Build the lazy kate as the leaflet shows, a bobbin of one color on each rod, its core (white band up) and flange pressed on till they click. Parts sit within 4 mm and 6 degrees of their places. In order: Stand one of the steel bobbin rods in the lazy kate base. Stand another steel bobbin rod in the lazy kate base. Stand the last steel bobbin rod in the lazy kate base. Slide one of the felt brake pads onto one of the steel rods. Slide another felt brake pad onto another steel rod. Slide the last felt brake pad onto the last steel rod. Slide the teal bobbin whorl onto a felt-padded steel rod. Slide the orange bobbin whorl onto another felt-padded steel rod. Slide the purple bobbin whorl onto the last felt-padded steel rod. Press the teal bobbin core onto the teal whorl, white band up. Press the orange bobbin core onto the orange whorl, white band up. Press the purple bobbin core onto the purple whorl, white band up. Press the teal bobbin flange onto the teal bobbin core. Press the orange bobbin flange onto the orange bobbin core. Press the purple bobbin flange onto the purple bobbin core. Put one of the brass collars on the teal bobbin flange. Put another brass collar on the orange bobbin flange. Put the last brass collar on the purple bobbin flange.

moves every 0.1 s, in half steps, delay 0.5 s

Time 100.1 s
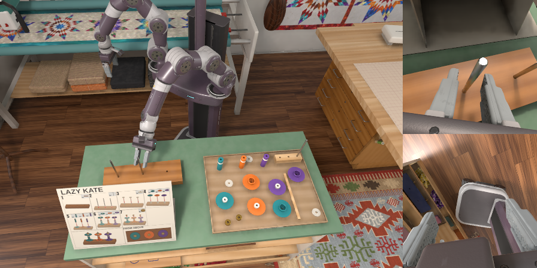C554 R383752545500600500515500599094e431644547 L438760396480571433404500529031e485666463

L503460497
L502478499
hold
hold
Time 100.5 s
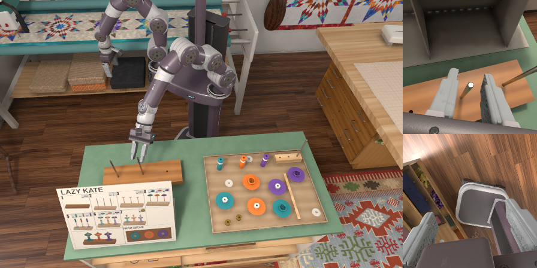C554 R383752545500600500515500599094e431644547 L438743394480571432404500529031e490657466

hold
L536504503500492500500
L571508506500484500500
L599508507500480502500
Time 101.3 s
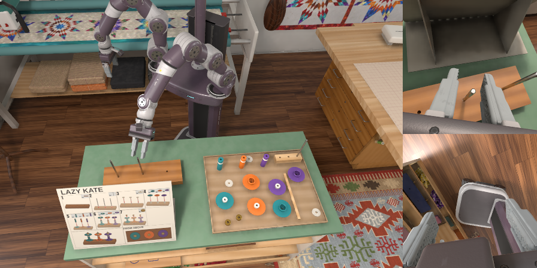C554 R383752545500600500515500599094e431644547 L444740394484571431403501524031e494654468

L620514514500472498500
L620514514500472498500
L622514517500472498500
Re500502500 L621514519500472498500e533492500
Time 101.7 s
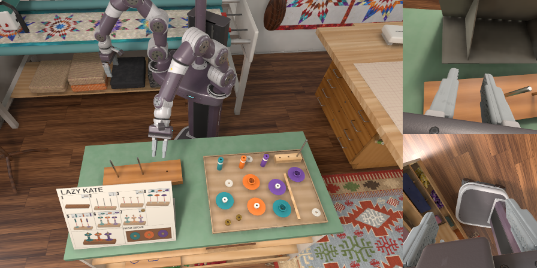C554 R383752545500600500515500599094e431644547 L468743396495571429400499507030e502650470

L621514519500472500500e531494500
L619514518500472500500e532498498
L619514520500472498497e533502498
Re500498500 L618514522500470498500e533502498
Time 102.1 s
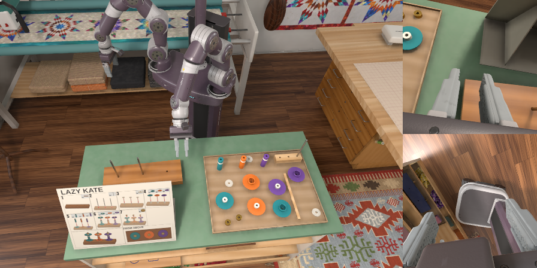C554 R383751545500600500515500599094e430644547 L492746399509571430401500487028e510648472

L618514522500470498500e534502494
L618514524500472498500e535502490
L618514524500472498500
L617514526500472500500
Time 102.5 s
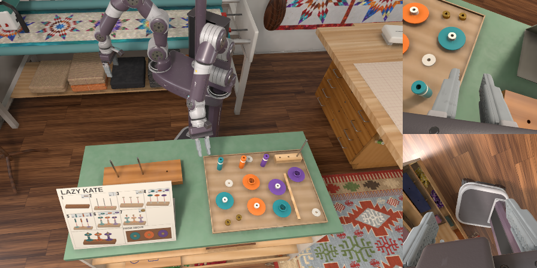C554 R383752545500600500515500599094e431645547 L517749403522571433405500469028e518647472

L617514526500470500500
L617514528500470498500
L617514528499472498500
L616514530499472498500
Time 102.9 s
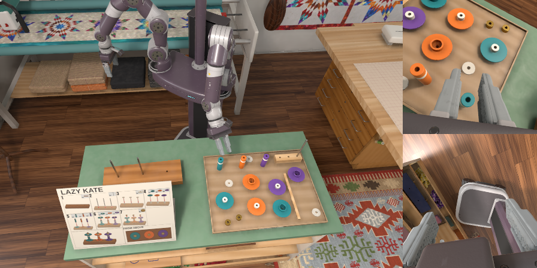C554 R383751545500600500515500599094e431644547 L541752408535571439413500451025e526648471

L616512532500470498497
L616512532500470498500
L614514531500472498500
L613514533500472498500
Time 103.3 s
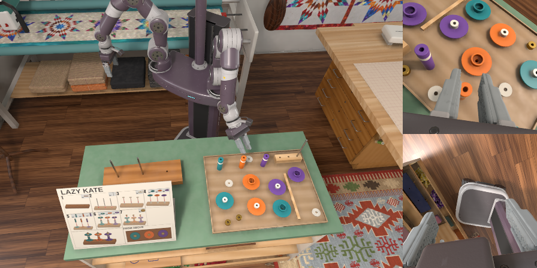C554 R383751545500600500515500599094e431644547 L569756414547571447426499433025e535650469

L613514535500472498500
L607512534500472498500
L599510532500474498500
L580508527500478498500
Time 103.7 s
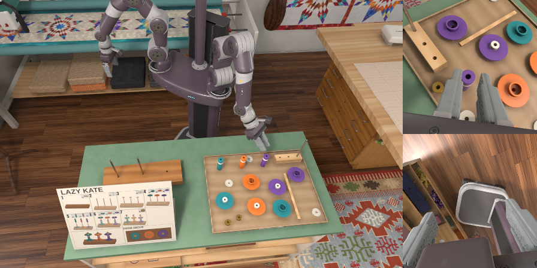C554 R383751545500600500515500599094e431644547 L590759420555571457439500421022e546653468

L557506521500484500500
L530502512
hold
hold
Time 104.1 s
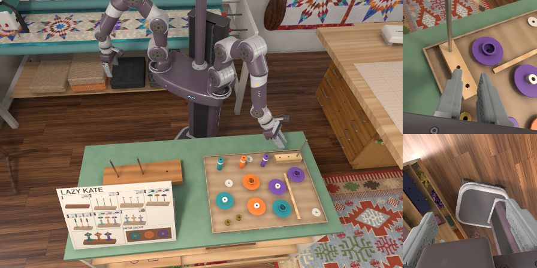C554 R383751545500600500515500599094e431644547 L612762426563571468455500411022e558657467

hold
hold
hold
L498500500
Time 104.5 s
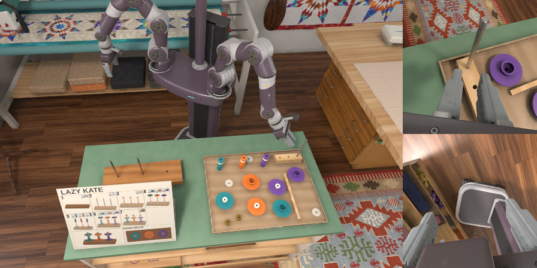C554 R383751545500600500515500599094e431644547 L620763429564571473461500408022e562659467

L496500499
hold
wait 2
L520510493
L539520483
